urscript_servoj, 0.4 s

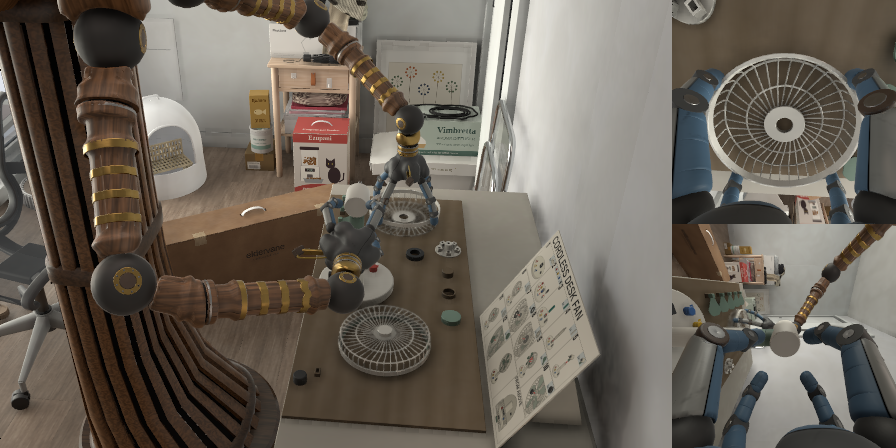R joints 83 42 -112 95 134 -64 -57, 523 -79 1056, -1 100 0, 71 1 71, 80, tips 0 -50 179, 50 0 179, 0 50 178, -50 0 179. L joints 56 70 -121 83 71 -59 88, 642 388 831, 0 1 -100, -64 -77 -1, 195, tips 0 113 176, 113 0 176, 0 -113 176, -114 0 176. Torso joints 534. Base. Camera 623 -1470 1886, -9 85 -52, 99 10 0
servoj([1.4462, 0.7318, -1.9578, 1.6567, 2.3453, -1.1105, -1.0016]) # right
rq_move(151) # right
set_thumb([0.000, -0.050, 0.179]) # right
set_index([0.050, 0.000, 0.179]) # right
set_middle([0.000, 0.050, 0.178]) # right
set_ring([-0.050, 0.000, 0.179]) # right
servoj([0.9829, 1.2296, -2.1095, 1.4516, 1.2332, -1.0245, 1.5333]) # left
rq_move(0) # left
set_thumb([0.000, 0.113, 0.176]) # left
set_index([0.113, 0.000, 0.176]) # left
set_middle([0.000, -0.113, 0.176]) # left
set_ring([-0.114, 0.000, 0.176]) # left
set_torso([0.534])
set_base([0.000, 0.000, 0.0000])

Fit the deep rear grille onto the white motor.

servoj([1.4181, 0.7039, -1.9605, 1.6758, 2.3143, -1.0626, -0.9808]) # right
set_thumb([0.000, -0.049, 0.179]) # right
servoj([1.0648, 1.2498, -2.0505, 1.5182, 1.3394, -1.0401, 1.4859]) # left
rq_move(5) # left
set_thumb([0.000, 0.088, 0.182]) # left
set_index([0.068, -0.001, 0.185]) # left
set_middle([0.000, -0.071, 0.185]) # left
set_ring([-0.070, 0.000, 0.184]) # left
set_base([0.000, 0.000, -0.0003])
